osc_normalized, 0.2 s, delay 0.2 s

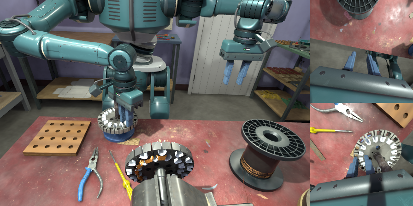R 395 1 78, 0 -1 -100, -70 -72 1, 20. L 332 340 206, -1 1 -100, 0 -100 -1, 33. Base. Camera 844 77 432, -85 3 -53, 0 100 4

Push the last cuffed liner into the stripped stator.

[-0.003, -0.001, 0.212, 0.000, 0.000, 0.000, 0.64, 0.000, 0.000, 0.000, 0.000, 0.000, 0.000, 0.40, 0.000, 0.000, 0.000]
